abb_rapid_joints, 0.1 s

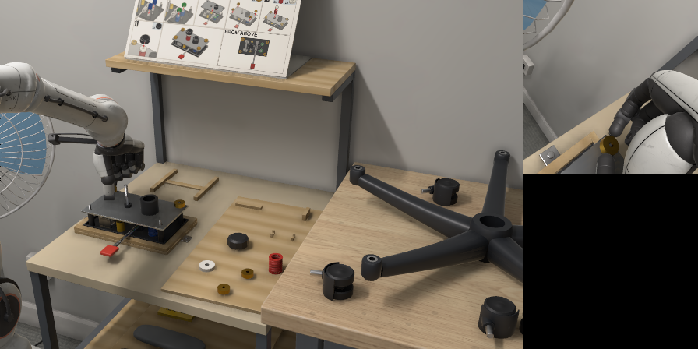R joints -7 3 117 26 30 -56, 604 144 57, 4 3 -100, 87 48 5, 16, tips 25 40 155, 25 90 157, 9 63 104, -14 57 93, -31 57 84. Torso joints 342. Base. Camera -494 -785 785, 81 39 -44, 43 -90 1
MoveAbsJ [-7.0,2.8,117.4,26.0,30.4,-55.7], vmax, fine, tool0;
g_MoveTo 15.5;
Set_thumb [25.5,39.7,154.5];
Set_index [25.3,90.2,156.9];
Set_middle [9.4,62.8,104.4];
Set_ring [-14.0,57.5,92.6];
Set_little [-30.6,56.7,83.5];
Set_torso [342.2];
Set_base [0.0,0.0,0.0];

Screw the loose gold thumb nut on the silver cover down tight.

MoveAbsJ [-7.0,2.8,117.4,25.9,30.3,-55.5], vmax, fine, tool0;
g_MoveTo 11.0;
Set_thumb [10.4,43.8,154.5];
Set_index [38.7,86.5,156.9];
Set_middle [9.4,63.0,103.6];
Set_ring [-14.0,57.4,92.6];
Set_little [-30.3,56.7,83.6];
Set_base [0.1,-0.1,0.0];
